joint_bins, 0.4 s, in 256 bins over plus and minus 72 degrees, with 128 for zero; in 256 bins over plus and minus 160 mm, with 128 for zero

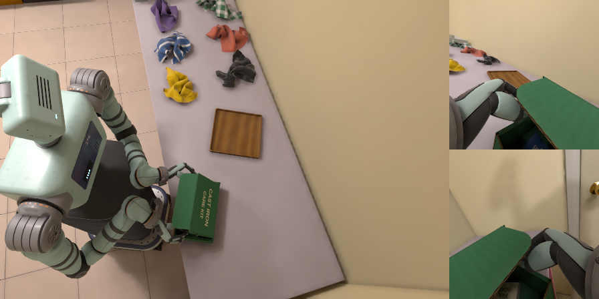R joints 2 17 -40 131 -14 -107 164, 403 -166 128, 84 23 -49, 27 -96 0, 0, tips 16 34 104, 17 44 106, 6 43 105. L joints 10 1 -52 116 -21 -115 169, 407 42 128, 83 -27 -50, -31 -95 -1, 0, tips 16 -35 104, 18 -45 105, 1 -42 105. Torso joints 321. Base. Camera 456 -299 1180, 5 42 -91, 99 10 10

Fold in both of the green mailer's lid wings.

123 128 128 127 122 135 127 0 128 128 128 128 128 128 128 128 128 126 131 126 128 126 130 131 0 127 128 128 128 128 128 128 128 128 128 128 128 128
